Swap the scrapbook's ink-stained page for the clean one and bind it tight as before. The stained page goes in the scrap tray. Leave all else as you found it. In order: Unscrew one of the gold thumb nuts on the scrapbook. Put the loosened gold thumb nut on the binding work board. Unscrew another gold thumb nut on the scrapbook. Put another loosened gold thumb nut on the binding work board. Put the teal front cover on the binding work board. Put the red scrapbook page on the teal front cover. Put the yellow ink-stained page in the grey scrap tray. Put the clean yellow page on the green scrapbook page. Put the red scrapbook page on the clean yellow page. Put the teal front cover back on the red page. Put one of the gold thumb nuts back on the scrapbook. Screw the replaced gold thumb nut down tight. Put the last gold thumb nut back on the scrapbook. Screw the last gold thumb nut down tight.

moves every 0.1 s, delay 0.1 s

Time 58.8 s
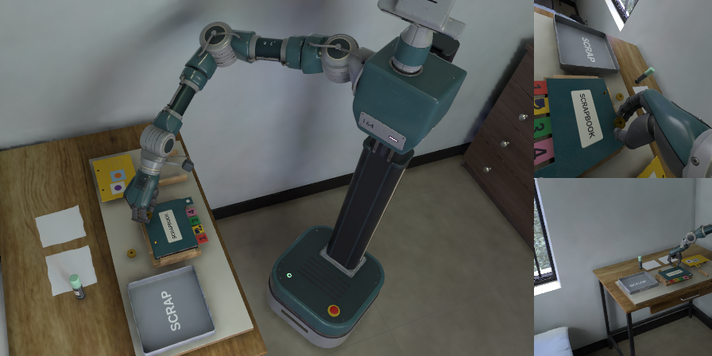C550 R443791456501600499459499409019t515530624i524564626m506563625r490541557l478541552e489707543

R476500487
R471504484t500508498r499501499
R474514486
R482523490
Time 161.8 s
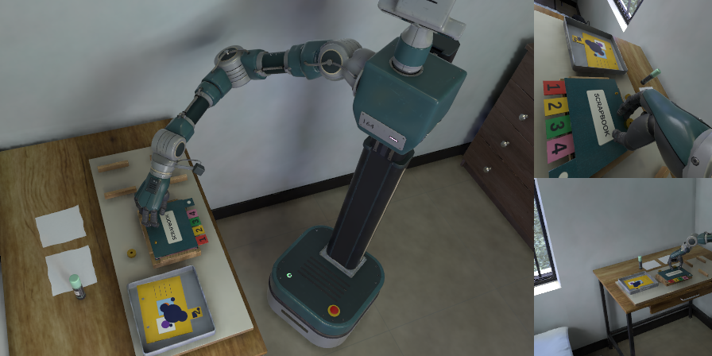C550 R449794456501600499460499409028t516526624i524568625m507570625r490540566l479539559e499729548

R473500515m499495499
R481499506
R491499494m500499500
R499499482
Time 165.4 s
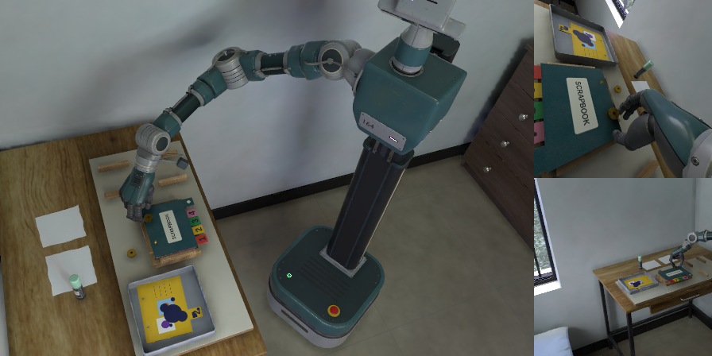C550 R439795460501600498459499409028t515526624i524569626m506568625r490540566l479539559e498729546

hold
hold
hold
R501500492
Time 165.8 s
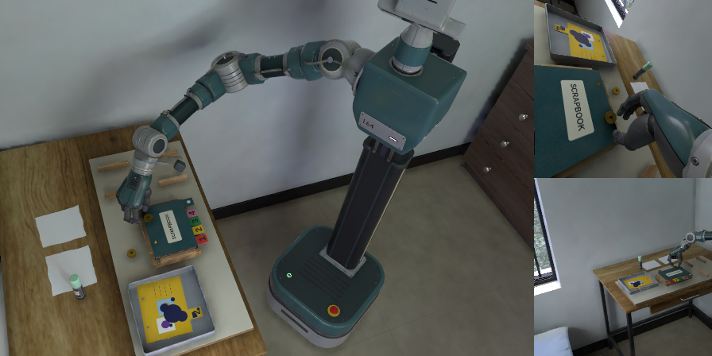C550 R438795458501600499460499409028t515526624i524568625m506568625r490540566l479539559e497730543

R503500484
R510499485
R517499491
R520499492
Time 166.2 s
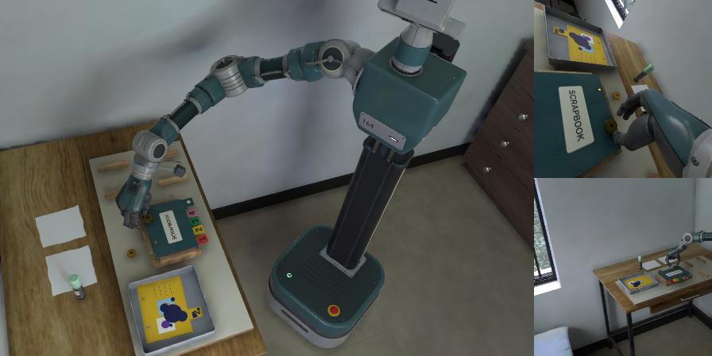C550 R440795453501600499460500409029t512524624i524568625m506568625r490540566l479539559e497731541

R522500490t505502500
R523499496t508505500
R521499505t509509499
R514500513e501490517
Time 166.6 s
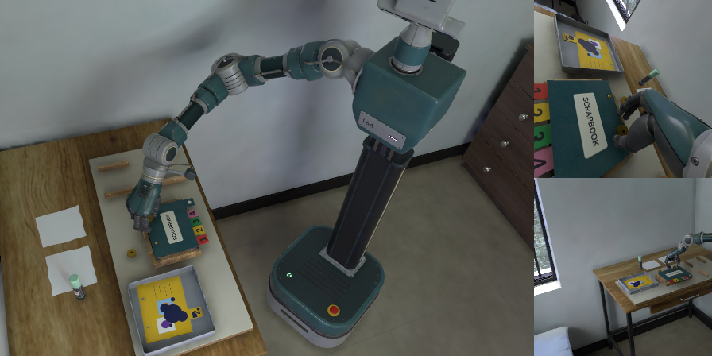C550 R448795451501600499460499408029t515524625i524568625m506568625r490540566l479539559e498731545

R507500515t500501500
R493499514t498499500
R479499511
R471500513t499499500
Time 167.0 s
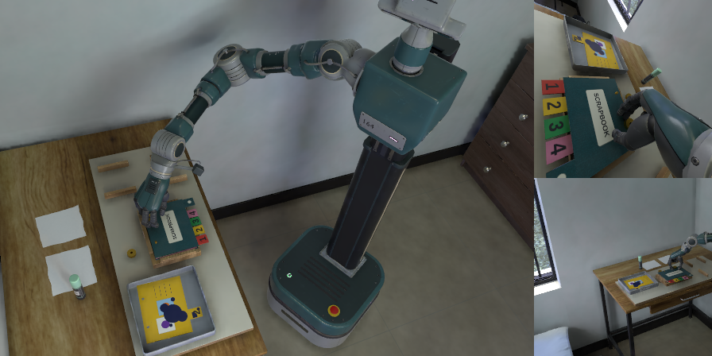C550 R448795456501600498460499408029t516526624i524568625m507572626r490540566l479539559e498728548

R473500515m499495499
R481500506
R490500493i499495499
R498499482i500499500
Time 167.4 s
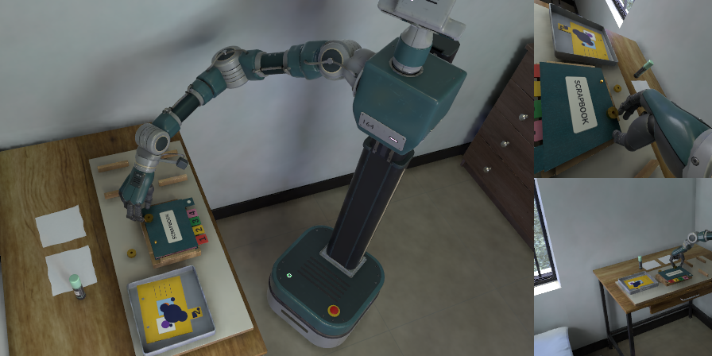C550 R438795460501600498459499409029t516525624i524568625m506568625r490540566l479539559e497729544

R503500479
R511500485
R518499492
R521499492
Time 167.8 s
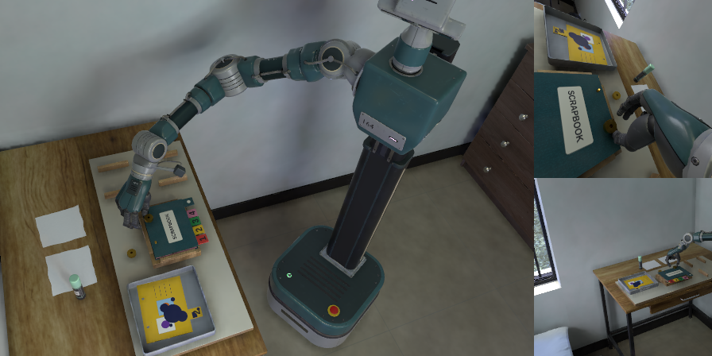C550 R440795453501600499460499409028t512525624i524568626m506568625r490540566l479539559e497731541

R521499490t505501501
R522499496t509505501
R522499505t511509500
R517500512t508509499
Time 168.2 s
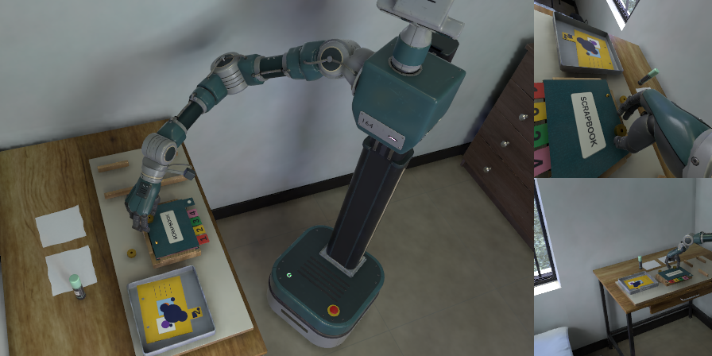C550 R446795452501600499460499409034t511520625i524568626m506568625r490540566l479539559e497731543

R507500515t505505499
R492500513t502502500
R479500511t498498500
R472500513t496497501
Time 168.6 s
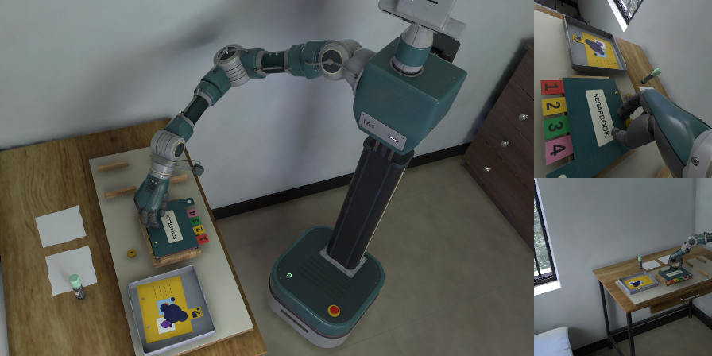C550 R448795456501600498460499408026t519529624i524568626m507571626r490540566l479539559e498728547

R473500515t496497500
R481500507
R490500494i499496499
R498500482
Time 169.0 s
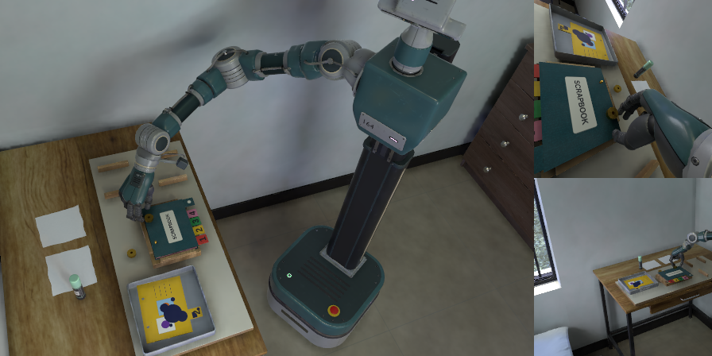C550 R438795460501600498460499409028t516526624i524569626m506568625r490540566l479539559e497728546

R503500478t499500500
R511500484
R518500491i500501500
R521500492
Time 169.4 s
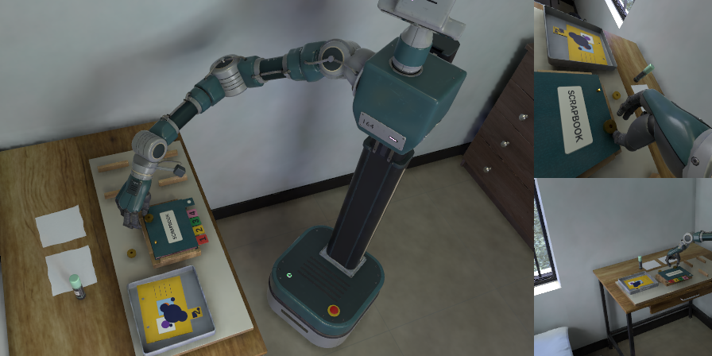C550 R439795453501600499460499409029t513524624i524568625m506568625r490540566l479539559e497731540

R521500491t506500500
R521499498t511501501
R517499507t517504501
R505500510t515508500
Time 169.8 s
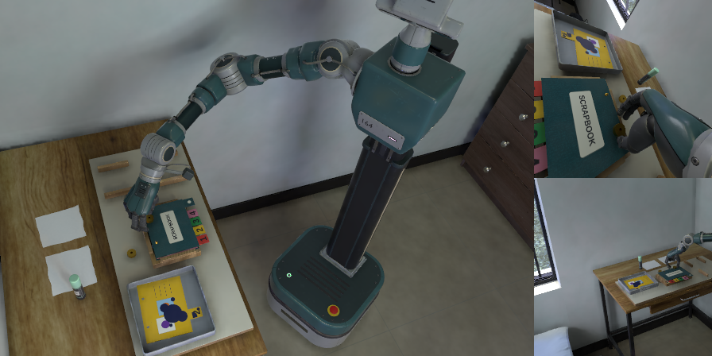C550 R444795452500600499459499409035t506519624i523571626m506568625r490540566l479539559e497731543

R495501509t503505499m500498499
R494501507t498507499i501490499m500496499r500500498l500500498
Rt496507498i500491498r500500497
Rm500497499l501500497
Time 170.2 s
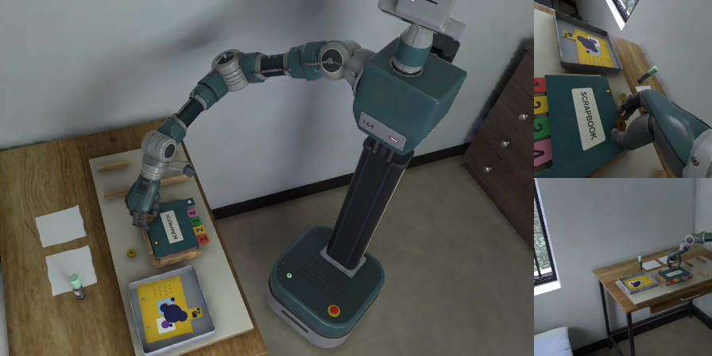C550 R444795455501600499459499409029t520526624i524574626m506566625r490540566l479539559e498730545

Rt496505499r500500497
Rr500500497l501500498
Rl500500498
Rt496505499r499500497l500500498
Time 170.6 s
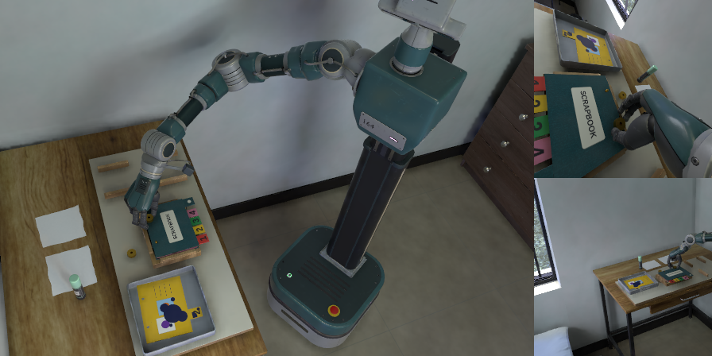C550 R444795455501600499459499409026t519528624i524574626m506564624r491540562l480539556e498730545

R501497501t496504499m500501500
R501490500t496501500i499494499m500503501r500500501l500500501
R499484494t497496500i500496499m500506501l500500503
R495483481t499493501i500502501m500506501r500501505
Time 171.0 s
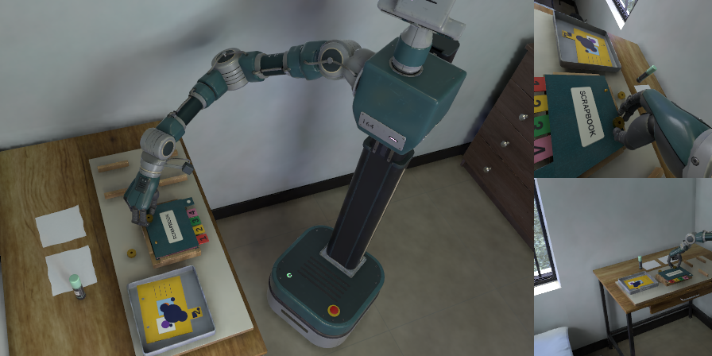C550 R443793456501600499459500409023t516529624i523568625m506565624r490540560l479540555e497729545

R491489467e492507467
R485496455r500501503l500500502e492510452
R484503453r500500502
R488512461l500500502
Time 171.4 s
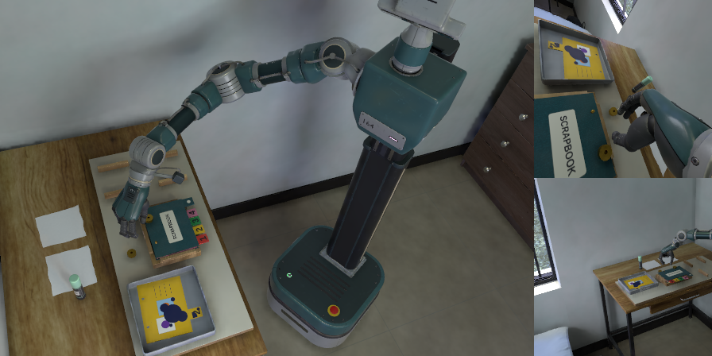C550 R437790438502600499460500408033t515523625i524571626m506571625r490541565l479539558e494732527

R493518476
R498519490
R500515498
R502509501
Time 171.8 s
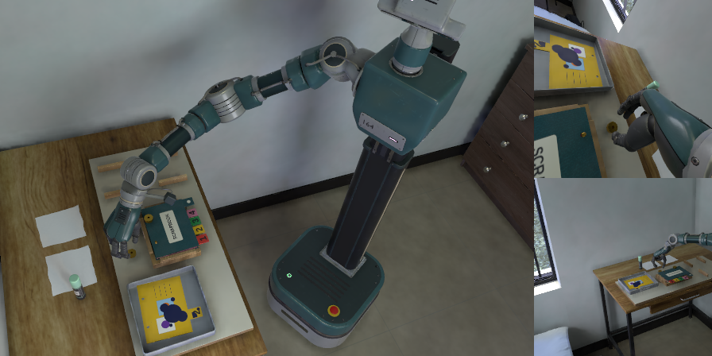C550 R435797431501600499460500408033t515522625i524571626m506571625r490540566l479540559e495735517

R502504500
R502501500
hold
hold
hold
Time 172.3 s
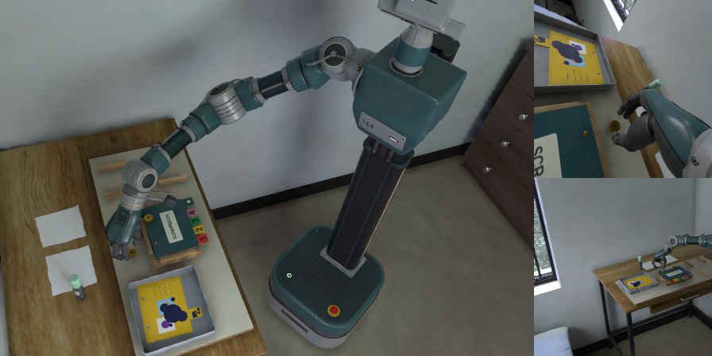C550 R435799431501600499460499408033t515522625i524571626m506571625r490540566l479540559e495736516

hold
R502498500
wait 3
R502505502
R502511502
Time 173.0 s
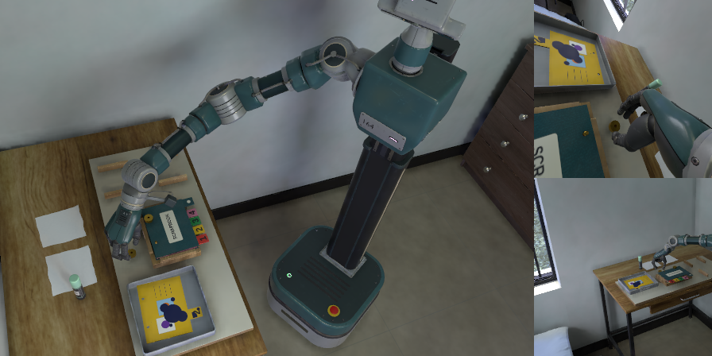C550 R435799431501600499460499408033t515522625i524571626m506571625r490540566l479540559e495736517

R502512502
R501509501
R501505501
R502503500
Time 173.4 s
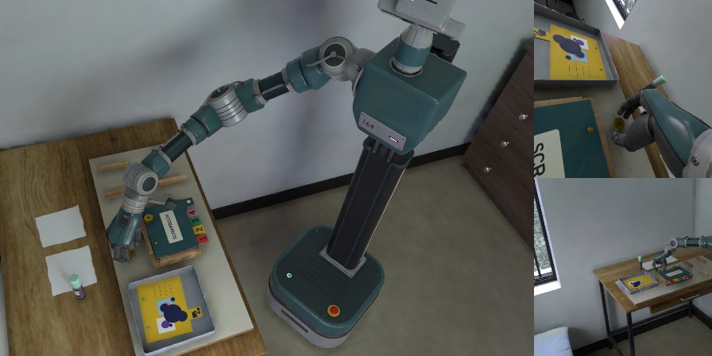C550 R435803432501600499460499408033t515522625i524571626m506571625r490540566l479540559e496738515

hold
hold
hold
Rt500506500i500494500m500496500
hold
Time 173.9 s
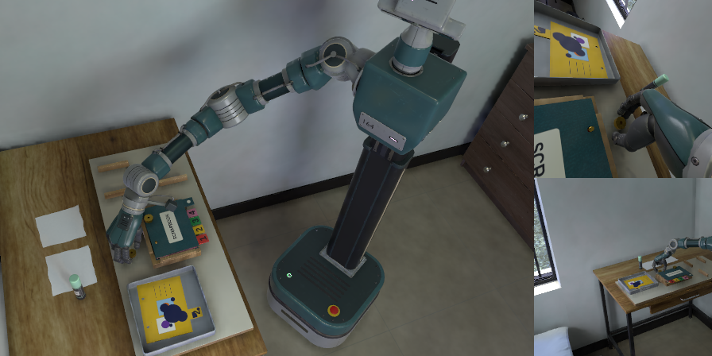C550 R435804432501600499460499409033t515522625i524571626m506570625r490540566l479540559e496738515

Ri500494500m500495500
Rt500505500i500494500m500495501
Rt500505500i500494500m500495501
Rt500501500i500498500m500495500
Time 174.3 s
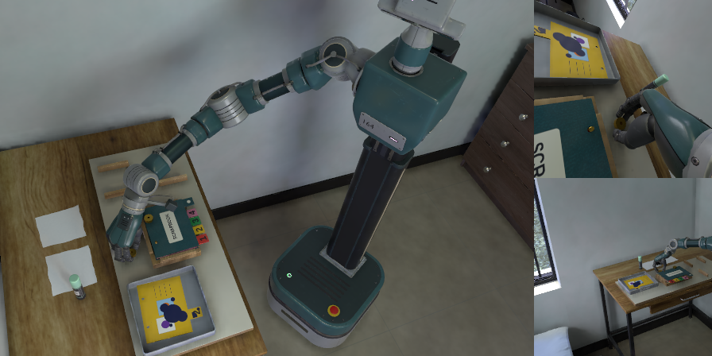C550 R435804432501600499460499409021t515528625i524563626m506564626r490540566l479540559e496738515

Rt500503499i500497499m500498499
Rt500508498i499495498m500497498
Rt501512497i499494498m500496498r500500497l500500497
Rl501500497
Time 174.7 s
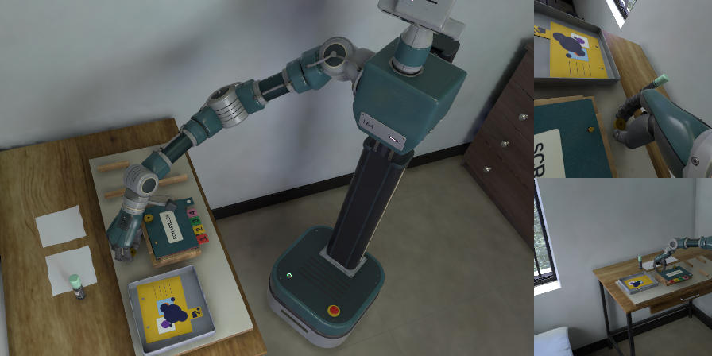C550 R435804432501600499460499409019t515528625i524561626m507562625r490540565l478540559e496738515

R501496500r500500497
R501490500r500500497l501501498
R502480500l500500498
R503471501
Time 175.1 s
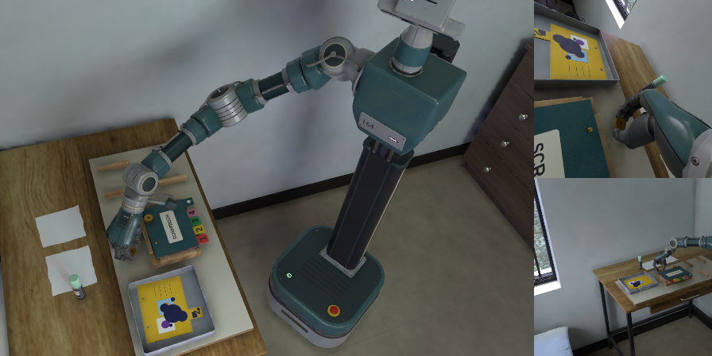C550 R435802432501600499460499408018t515529625i524562626m507562625r490540561l479540556e496737516

R511470503r500500497l500500498
R525475507
R535484510
R534493510r500501498l500501498
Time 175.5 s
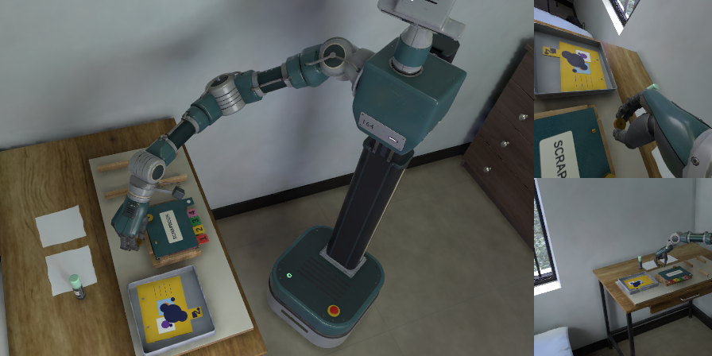C550 R441791434501600499460499408018t515529625i524562626m507562625r490540559l479540553e495734524

R527500507
R518503504
R511503502r499501499l500501499
hold
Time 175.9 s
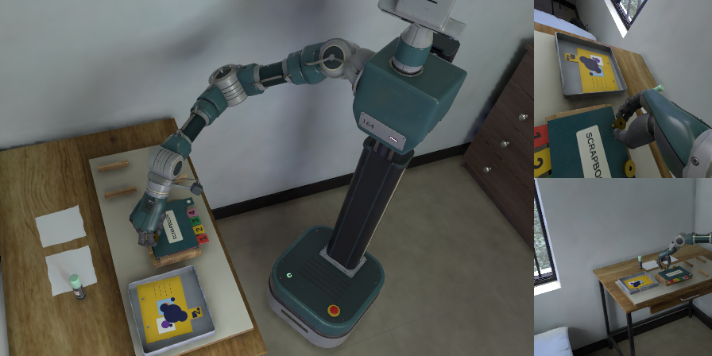C550 R451791437501600499460499409018t515529625i524562626m507562625r491541557l478541552e496734533

R502500501
Rr500501499
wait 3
R501501500
R500502499
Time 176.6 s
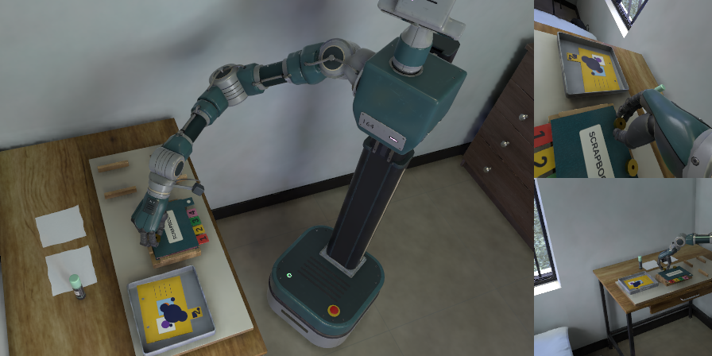C550 R452792437501600499460499409018t515529625i524562626m507562625r490543556l478542551e497734534

R501503499
R501503500
R502504500
R502503500
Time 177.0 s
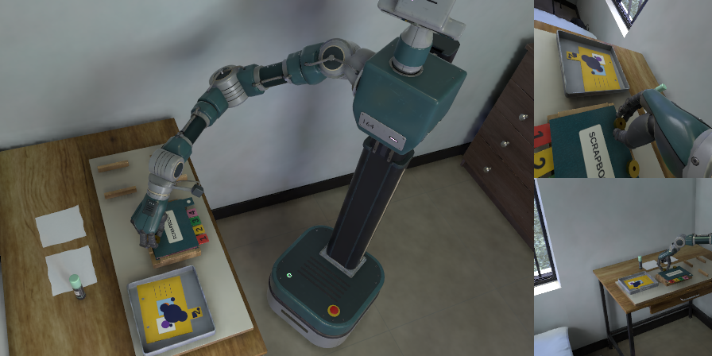C550 R451793437501600499460499408018t515529625i524562626m507562625r490543556l478542551e497735533

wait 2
Rt500505499i499497499m500498499
Rt500499500i500499500m500499500
Ri500501500m500501500
Rt500498500i500502500m500502500
Rt500498500i500503500m500503500
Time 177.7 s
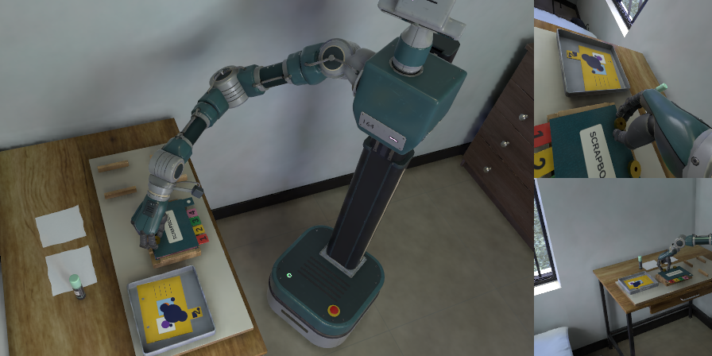C550 R451794437501600499460499409021t515527625i524563626m507564625r490543556l478542551e497735533

Rt500497500i500503500m500503500
Ri500504500m500504500r500500501
R501499500t500499500i500504500r500497503l500499501
Rr500498506l501498505
Ri500501500r500499504l500498504
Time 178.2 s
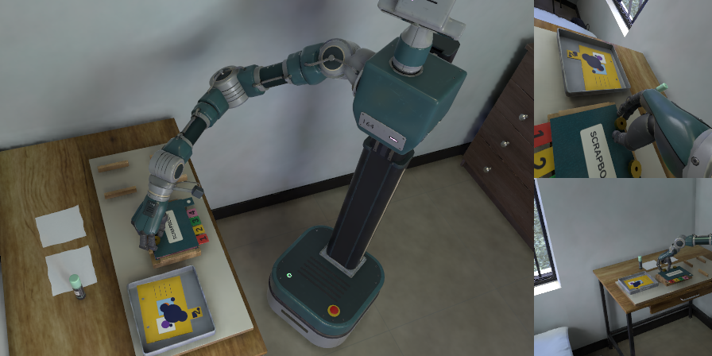C550 R451794437501600499460499408028t515525625i524568626m507568625r490542557l478542551e497735533

Rr500500503l501499506
Rt500501500r500500502
Rr500500502l501499504
Rr500500502l500500502
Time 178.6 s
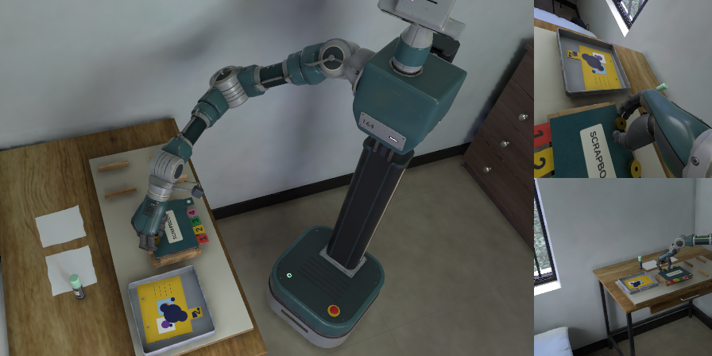C550 R451794437501600499460499409029t515525625i524569626m507569625r490540562l479540558e497735533

R508499498r500500502l500500501
R518498494r500500502e500499501
R522498496r500500502
R516499504
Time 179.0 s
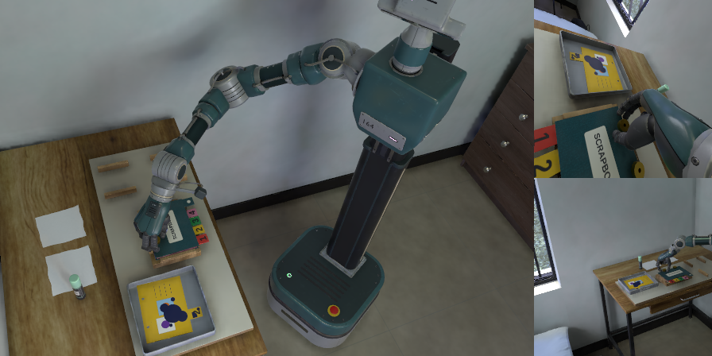C550 R455794436501600499460500409028t515525625i524569626m507569625r490540565l479539559e497735533

R503500510
R486499511
R475500512
R471500515m499496499
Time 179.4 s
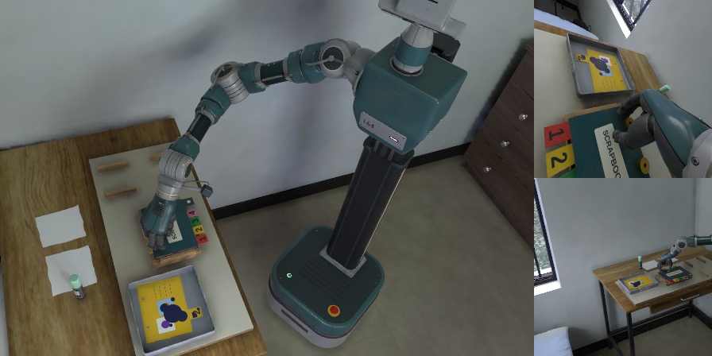C550 R456794438501600498460499408030t515525625i524569626m507572626r490540566l479539559e497734536

R476500511m498493498
R485500501i498494499m499497499
R495499488m499500500
R501498479m500501501
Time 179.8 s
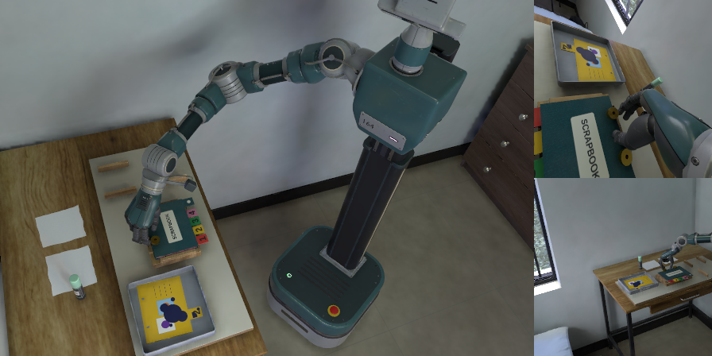C550 R446794441501600499460499409028t515525625i524568626m506567625r490540566l479539559e496734533

R507499481i500501500
R514500488i500501500
R519499493
R522499490t505502500
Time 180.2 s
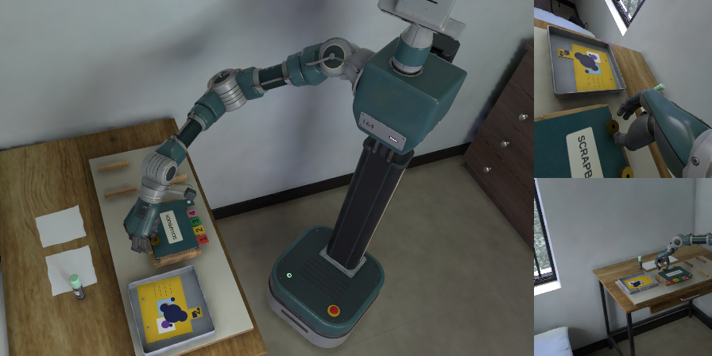C550 R448794434501600499460500409030t511523625i523568626m506568626r490540566l479539559e496735529

R523499492t508504500
R522499500t510508499
R517499511t506508499
R511500516t500501500
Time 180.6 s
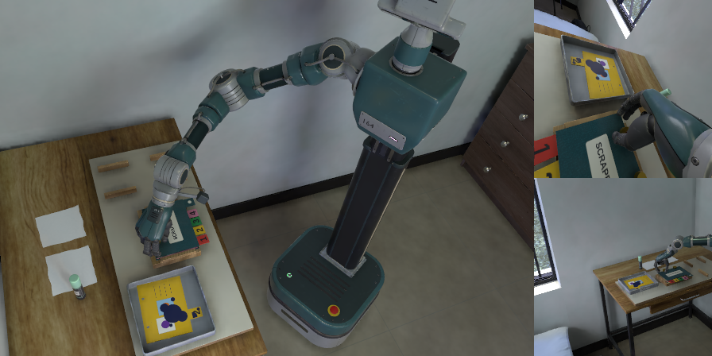C550 R456794432501600499460499408029t516525625i523568625m506568626r490540566l479539559e497736531

R500500515t498499500
R486500511
R475500511m500499499
R471500515
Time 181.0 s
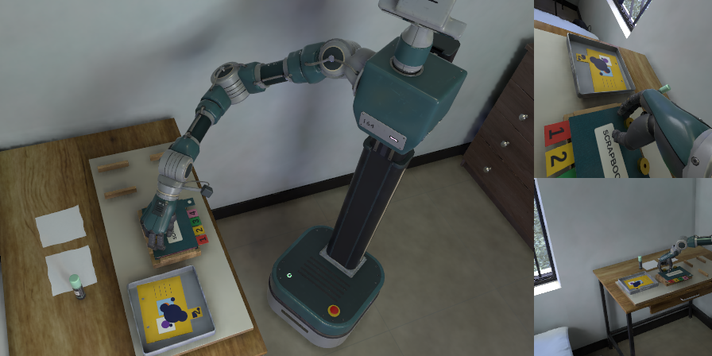C550 R456794438501600498460499408030t516526624i523568625m507571627r490540566l479539559e497734536

R477499511m500494498
R485499501i499495499m500498499
R495499488i500495499
R501499479i500499500m500501500
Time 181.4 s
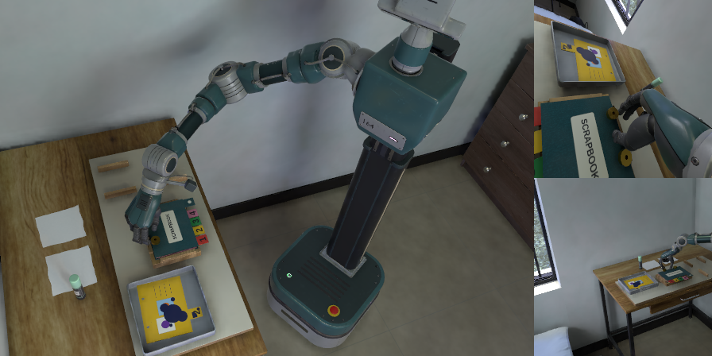C550 R446794441501600499460499409028t516525624i524569625m506568625r490540566l479539559e496734533

R507499481
R514499488
R519499493t500501500
R522500490
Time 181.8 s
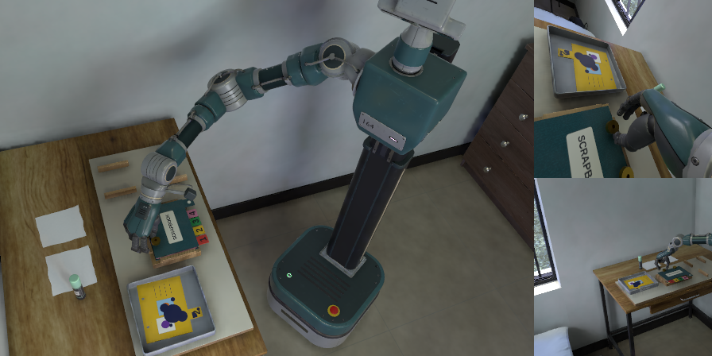C550 R448794434501600499460500409030t511523624i524568625m506568625r490540566l479539559e496735529

R523499492t507504500
R522499500t509509500
R516499511t506508499
R511500516t501502500
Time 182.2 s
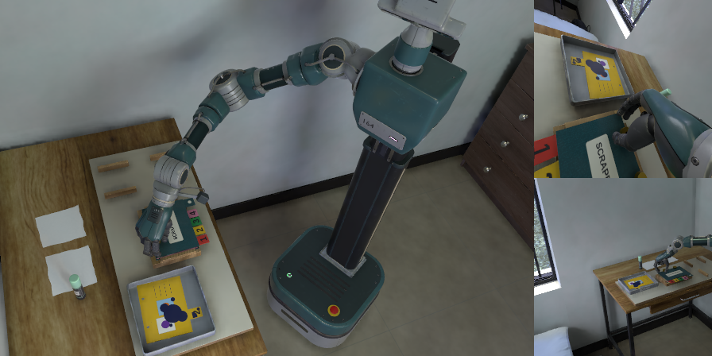C550 R457794433501600499460500408028t516526625i524568626m506568625r490540566l479539559e498736533

R500499515t498499500
R486499511
R476500511
R471500515m499496500
